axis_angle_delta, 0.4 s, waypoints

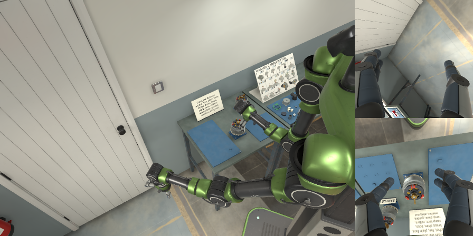R 356 -417 1024, 1 0 -100, 64 77 1, 85, tips 0 -51 145, 12 51 147, -12 51 147. L 727 221 1018, 48 0 -88, -88 0 -48, 126, tips 0 75 145, 12 -74 147, -12 -74 147. Base. Camera 211 614 2184, 40 -58 -71, -89 -43 -15

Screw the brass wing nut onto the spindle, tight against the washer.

done
